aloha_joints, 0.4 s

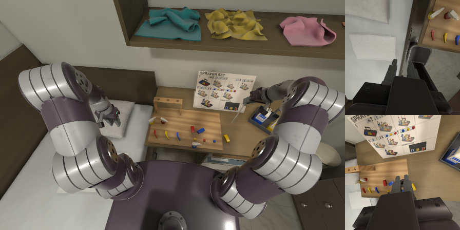R joints 31 20 42 66 38 43 -58, 538 -362 323, 42 24 -87, 6 -97 -24, 11. L joints 32 0 46 100 0 35 -32, 330 359 286, -1 0 -100, 0 -100 0, 30. Torso joints 825. Base. Camera 12 8 909, 55 6 -84, 11 -99 0
[0.564, -0.001, 0.800, 1.738, -0.002, 0.615, -0.567, 0.32, 0.534, 0.350, 0.740, 1.152, 0.669, 0.749, -1.010, 0.11, 0.825, 0.000, 0.000, 0.000]

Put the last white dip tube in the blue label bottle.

[0.563, -0.001, 0.800, 1.738, -0.004, 0.615, -0.564, 0.32, 0.664, 0.510, 0.659, 0.983, 0.674, 0.732, -1.011, 0.00, 0.825, 0.000, 0.000, 0.000]
